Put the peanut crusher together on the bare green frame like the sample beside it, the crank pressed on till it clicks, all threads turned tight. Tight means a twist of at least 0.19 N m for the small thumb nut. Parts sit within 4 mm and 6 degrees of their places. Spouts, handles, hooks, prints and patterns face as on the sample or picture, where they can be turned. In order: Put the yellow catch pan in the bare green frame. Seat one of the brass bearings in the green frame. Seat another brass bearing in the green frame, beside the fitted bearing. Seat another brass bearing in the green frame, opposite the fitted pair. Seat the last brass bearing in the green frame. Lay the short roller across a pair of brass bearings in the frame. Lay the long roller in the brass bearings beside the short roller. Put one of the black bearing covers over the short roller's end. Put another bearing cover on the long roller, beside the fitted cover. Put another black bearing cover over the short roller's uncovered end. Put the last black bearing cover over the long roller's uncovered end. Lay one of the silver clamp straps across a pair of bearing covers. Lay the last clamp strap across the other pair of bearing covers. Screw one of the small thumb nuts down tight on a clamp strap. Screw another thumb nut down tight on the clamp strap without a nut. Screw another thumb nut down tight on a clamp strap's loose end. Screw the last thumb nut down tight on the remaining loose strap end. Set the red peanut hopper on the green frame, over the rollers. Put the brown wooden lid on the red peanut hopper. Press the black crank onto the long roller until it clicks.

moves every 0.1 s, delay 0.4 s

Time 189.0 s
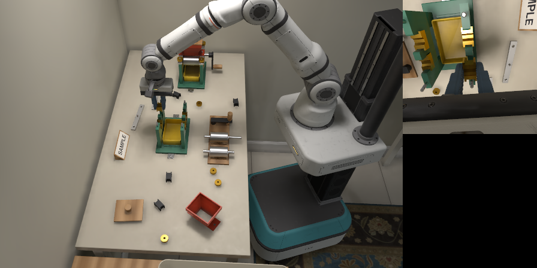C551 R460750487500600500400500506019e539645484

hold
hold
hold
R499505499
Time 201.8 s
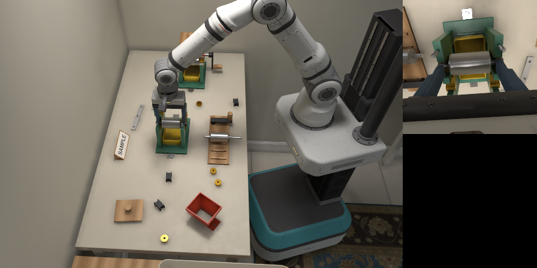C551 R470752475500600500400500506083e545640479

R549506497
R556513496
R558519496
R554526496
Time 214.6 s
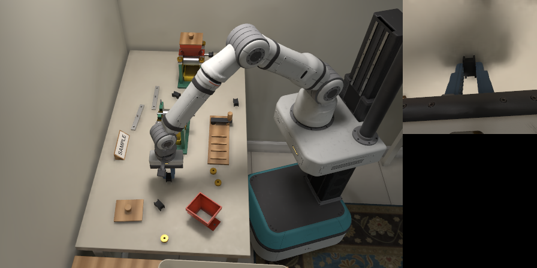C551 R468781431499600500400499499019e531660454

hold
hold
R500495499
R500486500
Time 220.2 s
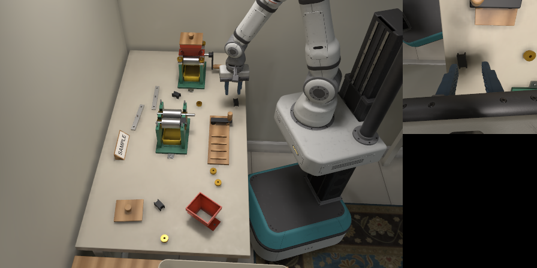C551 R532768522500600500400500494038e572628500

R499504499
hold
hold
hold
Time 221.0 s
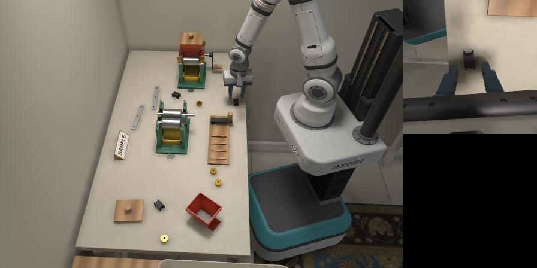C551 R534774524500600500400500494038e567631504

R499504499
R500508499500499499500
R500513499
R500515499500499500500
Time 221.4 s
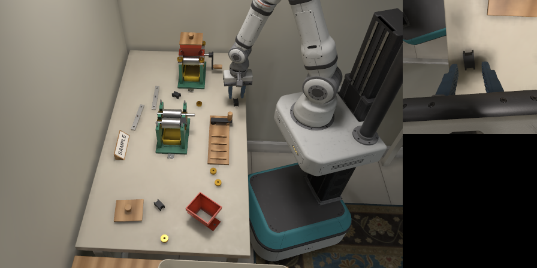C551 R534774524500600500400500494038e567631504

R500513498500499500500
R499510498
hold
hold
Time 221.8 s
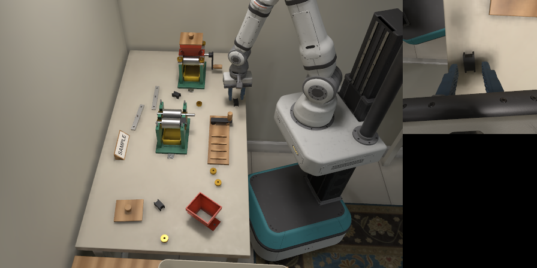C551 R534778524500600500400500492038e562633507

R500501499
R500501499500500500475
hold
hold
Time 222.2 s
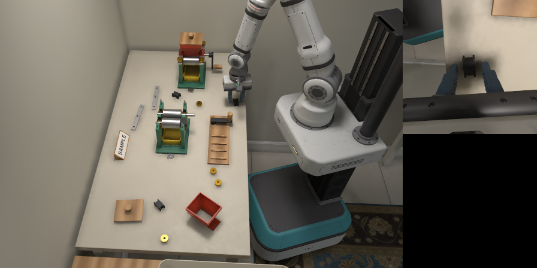C551 R534781524500600500400500492038e560634508

hold
hold
hold
hold
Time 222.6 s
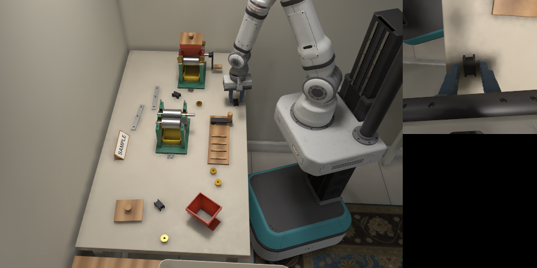C551 R534781525500600499400500492023e560634508

R499502498501500500492
hold
hold
hold
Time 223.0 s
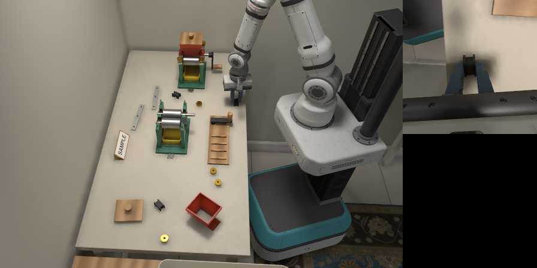C551 R534781525500600499400500492019e560634508

hold
hold
R499495498
R498486497
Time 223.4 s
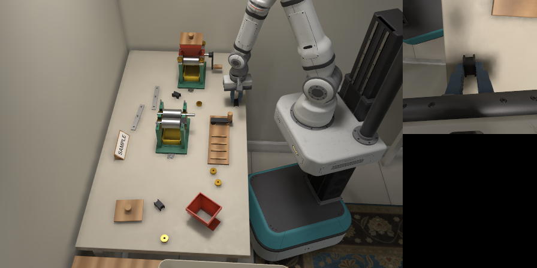C551 R534781524500600500400500492019e560634508

R492473493500501500500
R485464488500502499500
R475459481500503499500
R467458475500503500500
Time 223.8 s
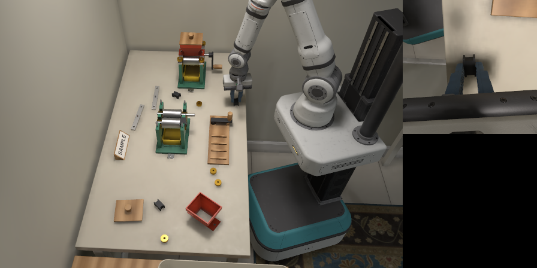C551 R534778524500600500400500492019e563633506

R462461471500503500500
R459465468500503500500
R456470466500503500500
R454474465499503500500
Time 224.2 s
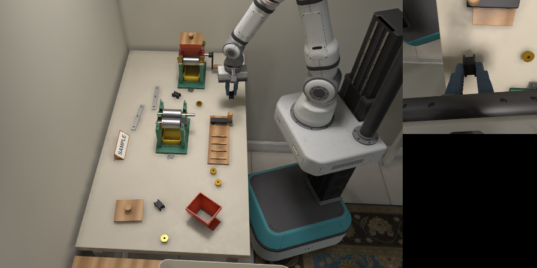C551 R524760517500600500400500495019e574626496

R453478464499503500500
R452483464500503500500
R453492464500503500500
R456502466
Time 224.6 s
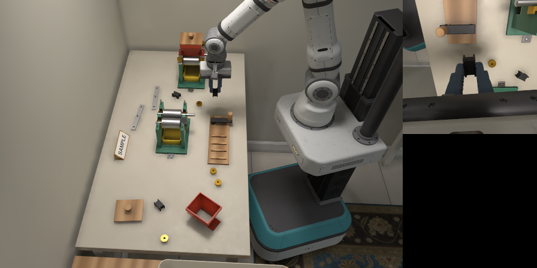C551 R506746504500600500400500500019e574626489

R467513475500502500500
R480519485
R492517493500501501500
R498511498
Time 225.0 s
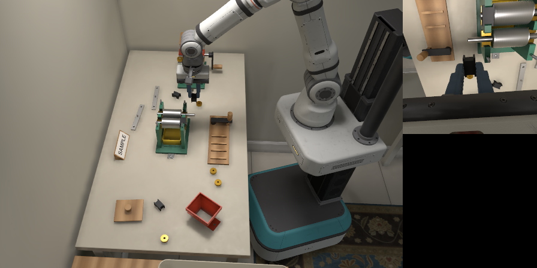C551 R487741489501600500400501504019e562630485

R500506499
R499504499
hold
hold
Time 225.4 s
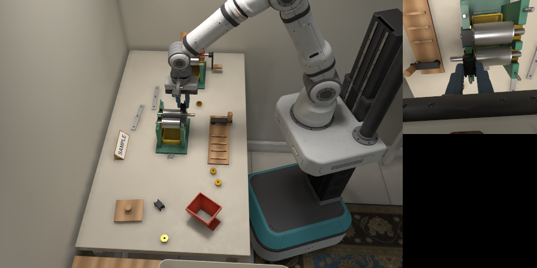C551 R482747485500600500400500506019e556634484

hold
hold
R500502499
R499504498
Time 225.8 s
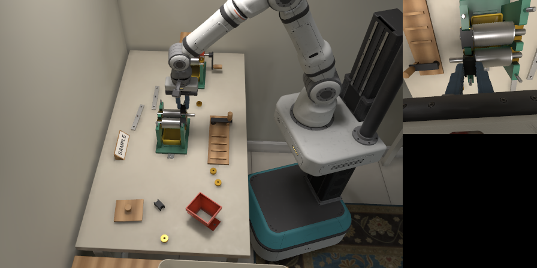C551 R481748485500600500400500506019e555634484

R499507498
R500509499
R501511500
R500511500
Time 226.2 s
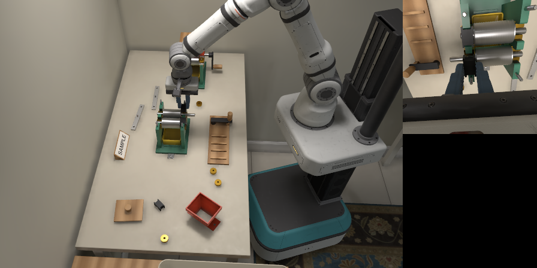C551 R481749485500600500400500506019e555634484

R499510499
R499508498
hold
hold
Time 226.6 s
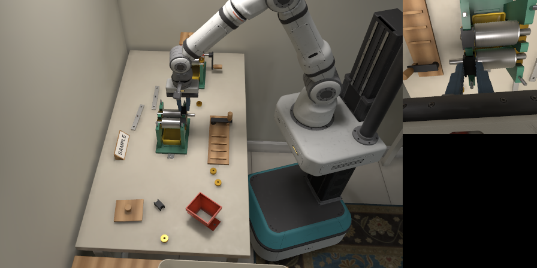C551 R482752486500600500400500505019e553635484

hold
hold
R499501499500500500510
R500501499500500500508
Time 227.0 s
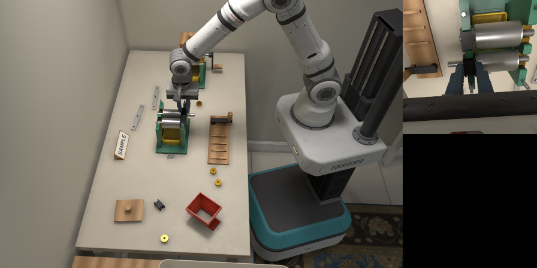C551 R482753486500600500400500506019e552636484

hold
hold
R499498498500500500511
R499491498
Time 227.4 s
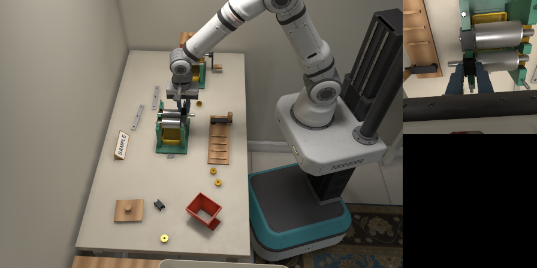C551 R482753486500600500400500506027e552635484

R498485493500498500500
R495481482500495500500
R491484466500491499500
R487491450500487499500
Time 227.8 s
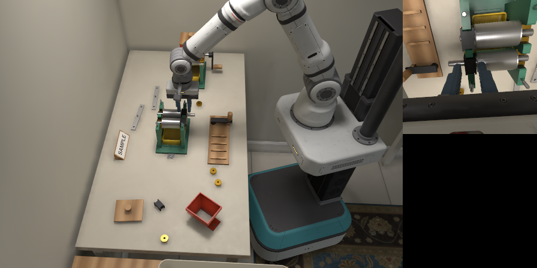C551 R482750485500600500400500505036e554635484

R485499440500485500500
R484505437500484500500
R484509436500484500500
R484513437500484500500
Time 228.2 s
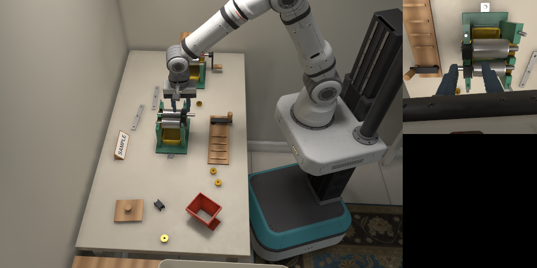C551 R479744473500600500400500493038e554635479

R485516438500485500500
R486518439499485500500
R485522439499484500500
R484527441499484500500
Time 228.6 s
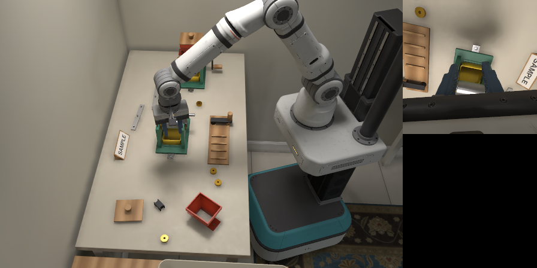C551 R472747446500600501405500469038e547641467

R486532445500485500500
R487537450500486500500
R490537460499487500500
R493534475499490500500
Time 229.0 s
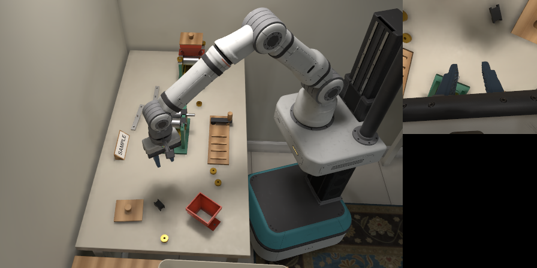C551 R466755420500600500414501448038e538653453

R496526488499493501500
R498517495500496501500
R498510497500498500500
R499506498
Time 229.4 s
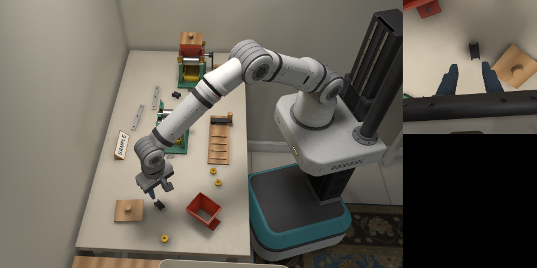C551 R462769404501600501426501433038e531667442

R499504499
hold
hold
hold
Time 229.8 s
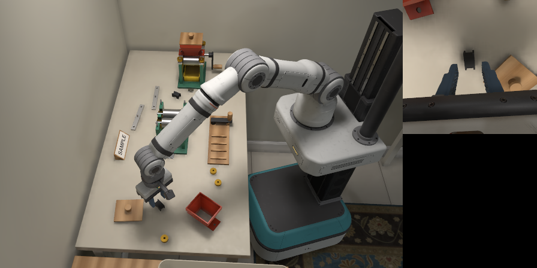C551 R461774402500600500428501430038e530670441

hold
R500503499
hold
hold
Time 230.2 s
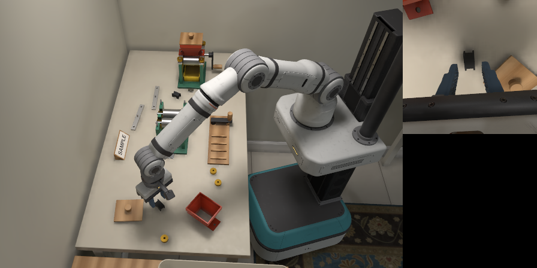C551 R461774402500600500428500430038e530670441

hold
R499508499
R500515499
R500518499
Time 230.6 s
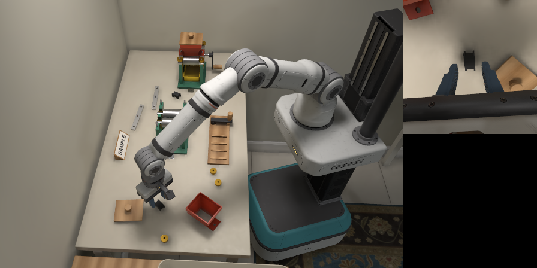C551 R462775403500600500428500430038e530670441

R499515499
R499510499
hold
hold
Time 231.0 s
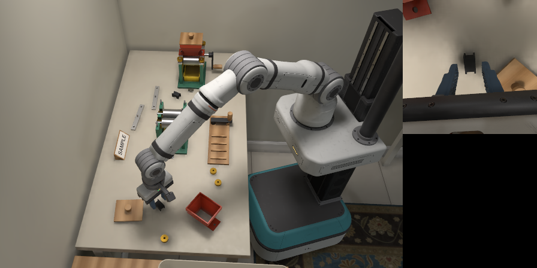C551 R462780403500600500428500430038e529672440

R500501499500500501475
hold
hold
hold
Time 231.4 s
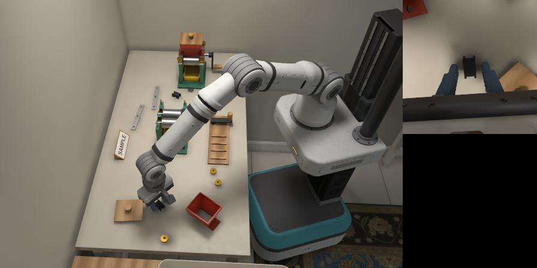C551 R462781403500600500428500430038e528673440

hold
hold
R499502498500500499492
hold
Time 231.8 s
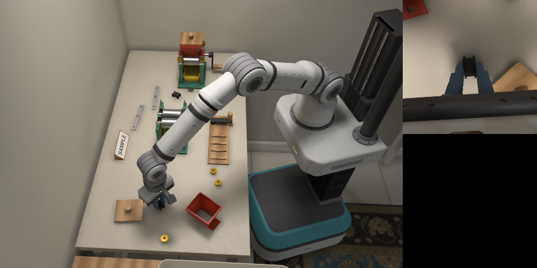C551 R462781403499600500428500430019e528673440

hold
hold
hold
hold
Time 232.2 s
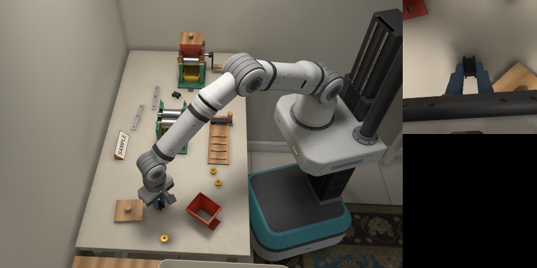C551 R462781402500600500428500430019e528673440

R499496500500501500500
R499488501500503500500
R499475507500506500500
R499465515501510500500
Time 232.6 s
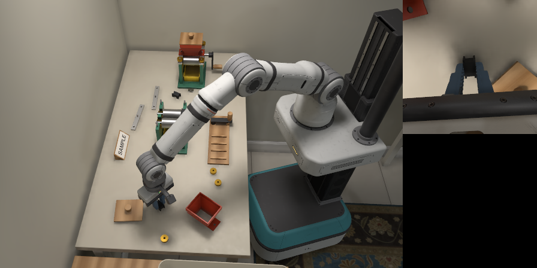C551 R462781402500600500428500430019e528673440

R497459527500513500500
R497458537500514500500
R497460544500515500500
R497463547501515499500
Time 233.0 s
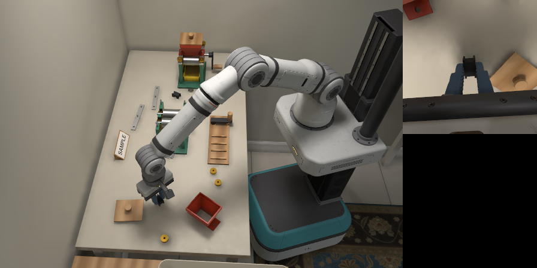C551 R462770406500600500422500437019e531666443

R497468550501515499500
R496472552501515499500
R496475554501515500500
R497478555501515500500
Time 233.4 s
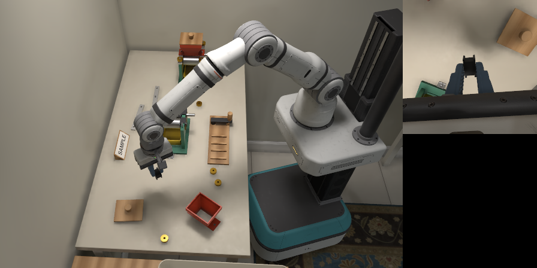C551 R461752424500600499411499455019e537653455

R497484557501515500500
R496491558500515500500
R497503554500514500500
R497514546501512499500
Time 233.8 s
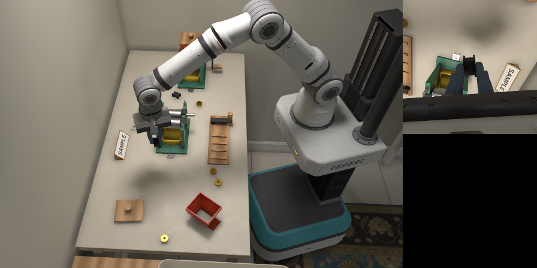C551 R460741448500600500403500477019e541645468

R498521530501510499500
R498524515501508500500
R498519504501505500500
R499512500
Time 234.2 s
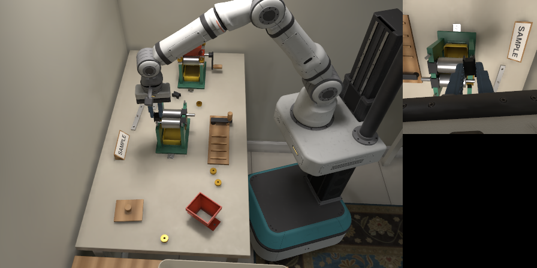C551 R459741473500600500400500499019e542643478

R500506500500501500500
R501503499
hold
hold
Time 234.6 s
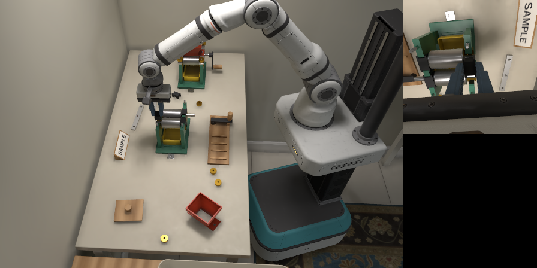C551 R458748476501600500400501505019e539645480

hold
R499502499
hold
R500504500
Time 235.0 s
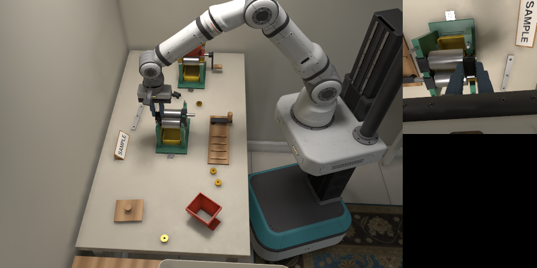C551 R459748476500600500400500506019e539645479

R499508498
R499511498
R499512498
R499510499
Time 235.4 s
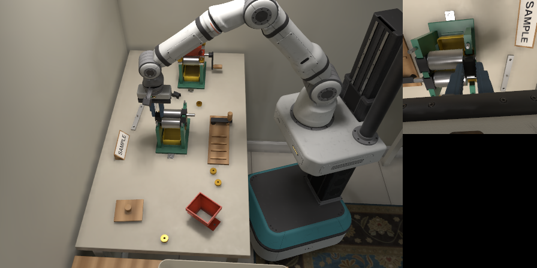C551 R459748476500600500400500506019e539645480

R500507499
R500504499
hold
hold
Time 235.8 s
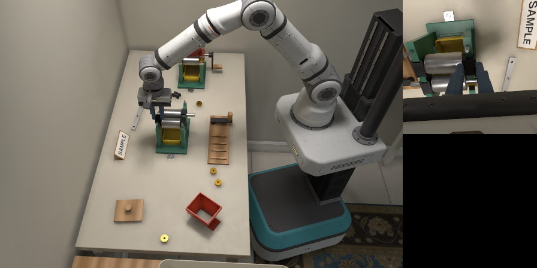C551 R459753476501600500400501506019e537647479

hold
R499502499500500500510
R500501500500500500508
hold
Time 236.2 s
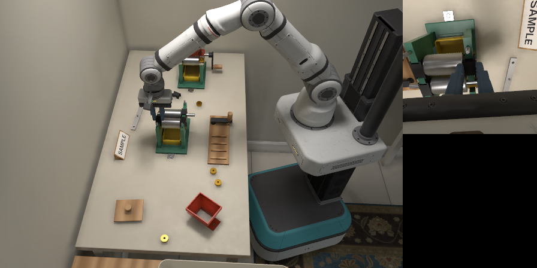C551 R459753476500600500400500506019e537647479

hold
R499501498500500500511
R499495498
R500487500500502500500
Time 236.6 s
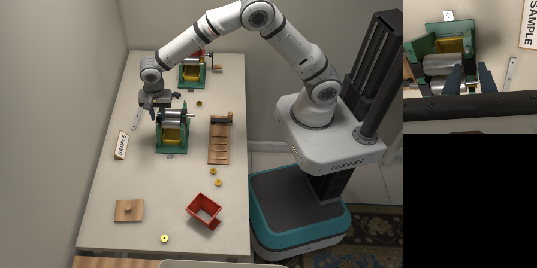C551 R459753476500600500400500506027e537647480

R501482507501511500500
R503481517501522500500
R506488533500532500500
R509497546500540500500
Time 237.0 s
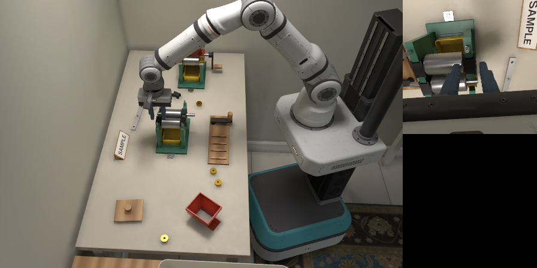C551 R459750476500600500400500507038e539646480

R510507553500544500500
R510514554501545500500
R509521553501545499500
R509524551501545499500
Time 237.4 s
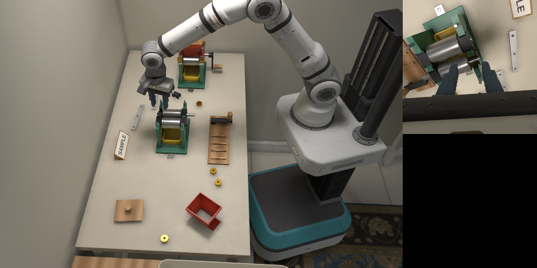C551 R461745490500600500413500549038e543642486

R510528550501545500500
R510531547501545500500
R508535542501544500500
R506536535501541500500
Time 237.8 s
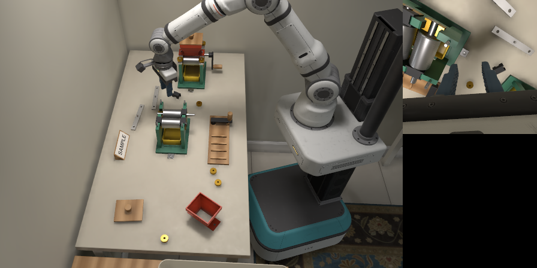C551 R466752513500600500462500593038e542643496

R505532524501532500500
R503526513501523500500
R501519505500515500500
R500511500500508500500
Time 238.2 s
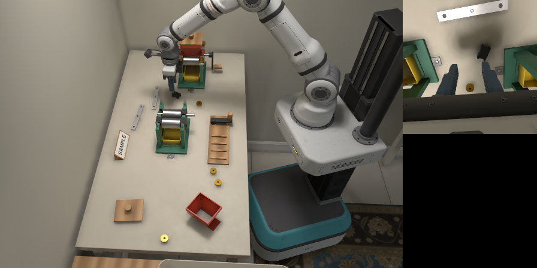C551 R470766532500600500526500597038e538649506

R499506499500504500500
hold
R499502499
R500501499
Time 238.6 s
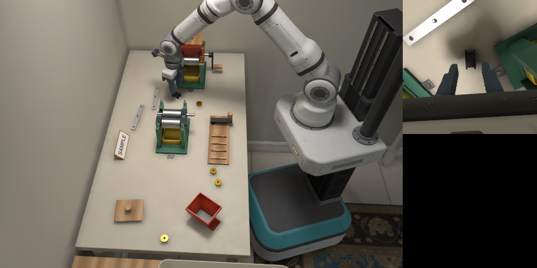C551 R471774536500600500549500587038e535653510

R500501499501500500500
hold
hold
hold
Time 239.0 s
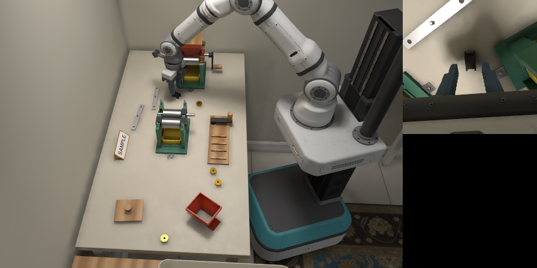C551 R471774536500600500550500586038e535653510

hold
R500505498
R500509498
R500512499500501500500
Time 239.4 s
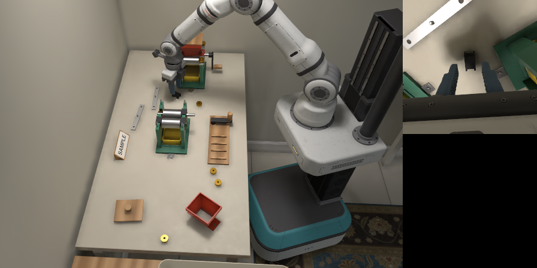C551 R470774536500600500550500586038e535653510

R500514499
R500513499
R500510499
R499505499
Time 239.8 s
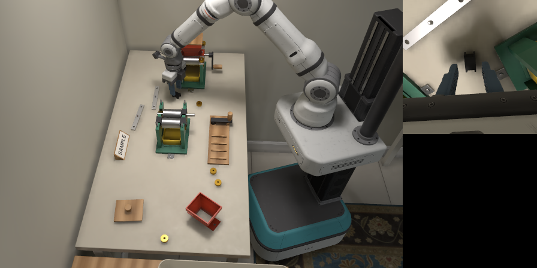C551 R471777536500600500551500586038e534654510

hold
R499502498500500500475
R500502498
hold
